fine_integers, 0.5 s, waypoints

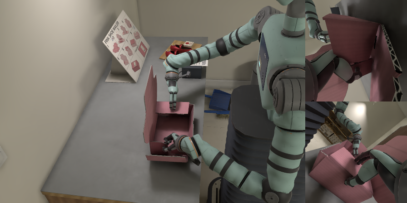R 413 -69 93, -2 37 -93, -6 93 37, 58, tips 12 3 104, 18 75 105, 4 73 105. L 433 145 48, 79 8 -61, -10 99 0, 0, tips 14 -30 91, 18 -42 91, 5 -38 52. Base. Camera 255 884 937, 20 -74 -64, -98 -19 -8
41267,-6921,9301,956,-30736,-5853,5791,1187,338,10436,1787,7488,10529,352,7289,10511,43261,14547,4788,-1164,22220,577,0,1352,-3047,9081,1763,-4203,9116,525,-3830,5208,0,0,0

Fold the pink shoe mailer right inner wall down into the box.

41300,-6900,9459,940,-30650,-6119,5548,1247,597,10440,1784,7396,10497,352,7316,10492,43176,14629,4410,-1147,21735,578,55,1524,-3787,8729,1739,-3694,8795,531,-3803,5269,-1,-6,-4
